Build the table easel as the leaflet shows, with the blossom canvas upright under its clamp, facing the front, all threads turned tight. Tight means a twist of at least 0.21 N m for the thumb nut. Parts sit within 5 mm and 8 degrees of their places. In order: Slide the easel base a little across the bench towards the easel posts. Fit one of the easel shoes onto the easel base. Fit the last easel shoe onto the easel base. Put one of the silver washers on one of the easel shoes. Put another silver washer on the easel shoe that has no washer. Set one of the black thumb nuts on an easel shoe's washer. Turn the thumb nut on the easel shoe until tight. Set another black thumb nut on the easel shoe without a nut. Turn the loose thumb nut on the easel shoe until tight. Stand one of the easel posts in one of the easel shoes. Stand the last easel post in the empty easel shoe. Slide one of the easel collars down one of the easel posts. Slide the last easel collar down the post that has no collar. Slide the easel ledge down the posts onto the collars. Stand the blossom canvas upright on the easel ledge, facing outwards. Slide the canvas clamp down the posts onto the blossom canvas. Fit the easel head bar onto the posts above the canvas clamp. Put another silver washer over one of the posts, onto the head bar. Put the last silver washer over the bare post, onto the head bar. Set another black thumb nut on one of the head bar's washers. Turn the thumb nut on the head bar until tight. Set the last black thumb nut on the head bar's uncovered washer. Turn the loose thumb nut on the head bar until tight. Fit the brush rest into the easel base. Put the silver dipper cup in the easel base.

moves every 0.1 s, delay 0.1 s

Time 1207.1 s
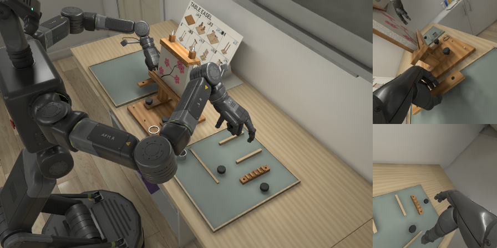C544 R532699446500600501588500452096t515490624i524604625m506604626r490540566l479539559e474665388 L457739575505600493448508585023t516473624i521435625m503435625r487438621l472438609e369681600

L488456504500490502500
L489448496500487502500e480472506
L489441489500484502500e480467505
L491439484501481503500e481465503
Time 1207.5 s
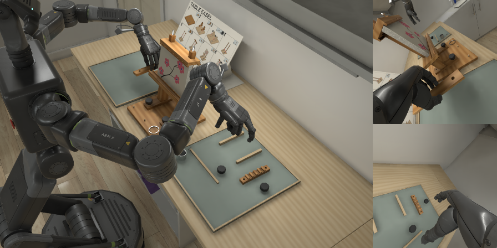C544 R532699446500600501588500452096t515490624i524604625m506604626r490540566l479539559e474665388 L453724577504600494438507578023t515473624i521435625m504435625r487438621l472438609e361673602

L494440481501478504500e486468500
L497440479501475504500e492466498
L500442477500474504500e499463495
L503444476500472504500
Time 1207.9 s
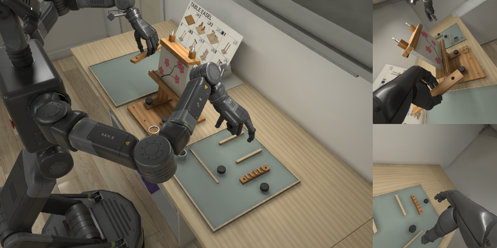C544 R532699446500600501588500452096t515490624i524604625m506604626r490540566l479539559e474665388 L450701570501600496419503559023t515473624i521435625m504435625r487438621l472438609e356660603

L505448475500472504500
L508450474501471504500
L511452474501472504500t499484496r501501500
L516453473501472504500e527454475
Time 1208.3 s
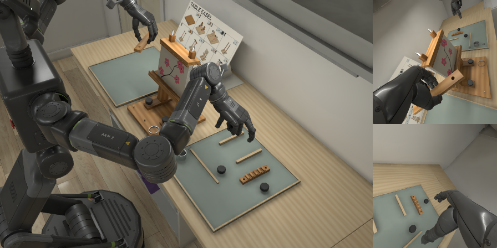C544 R532699446500600501588500452096t515490624i524604625m506604626r490540566l479539559e474665389 L452681561497600496403498526023t515473624i520435625m504435625r487438621l472438609e359646599

L520455473501472504500
L527456471501472504500
L533461471501474504500
L540468472500477503500
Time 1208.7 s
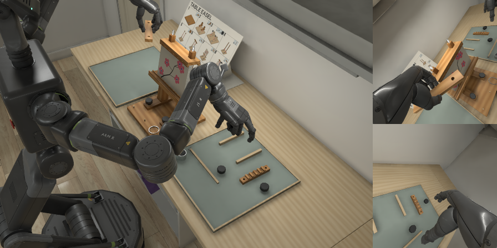C544 R532699446500600501588500452096t515490624i524604625m506604626r490540566l479539559e474665389 L459664551493600496401493489023t514473624i520435625m504435625r488438621l472438609e370629588

L544478475500480503500e548478450
L548488480501483502500
L549497484501485502500
L546506488501487501500
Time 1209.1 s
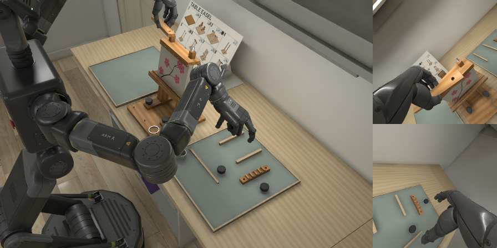C544 R532699446500600501588500452096t515490624i524604625m506604626r490540566l479539559e474665389 L476655541490599494408488463023t514473624i520435625m504435625r488438621l472438609e388620570

L539512492500490501500
L527514496500493500500
L516513499500495500500
L506508500t501484495i500508498m500507497
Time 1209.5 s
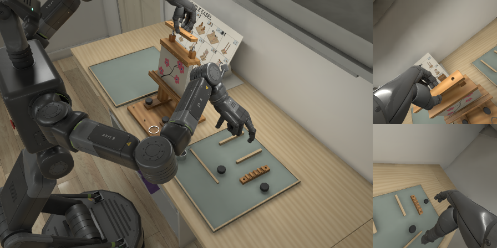C544 R532699446500600501588500452096t515490624i524604625m506604626r490540566l479539559e474665389 L492659537488599493415486450023t514473624i520435625m504435625r488438621l472438609e403624555

hold
hold
hold
hold
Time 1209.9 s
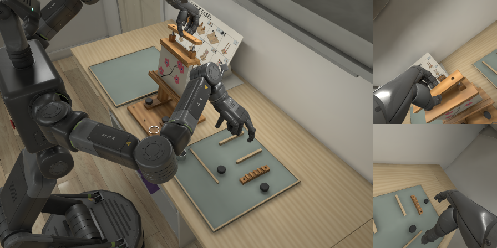C544 R532699446500600501588500452096t515490624i524604625m506604626r490540566l479539559e474665389 L494661537489599493416487448023t514473624i521435625m504435625r488438621l472438609e405625554

L499499500501500500500
L498500500502500500500
L498500499503500501500
L498500499503500501500
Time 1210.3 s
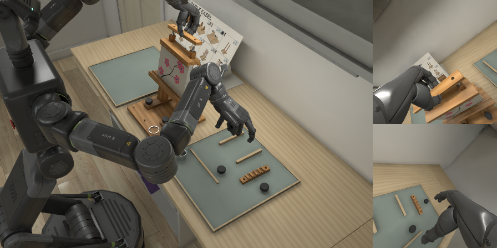C544 R532699446500600501588500452096t515490624i524604625m506604626r490540566l479539559e474665389 L494661537488599494416487448023t514473624i521435625m504435625r488438621l472438609e405625554

L498500499503501501500
L498501500503501501500t502484496e505504497
L498501499503501502500e506506496
L498502499503500502500
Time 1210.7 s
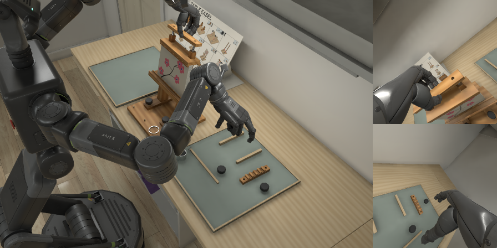C544 R532699446500600501588500452096t515490624i524604625m506604626r490540566l479539559e474665389 L494662536487599499415488448023t515473624i521435625m504435625r488439621l472438609e406625552

L498502499e505506498
L497503500e504507502
L497504500e503507504
L497505500
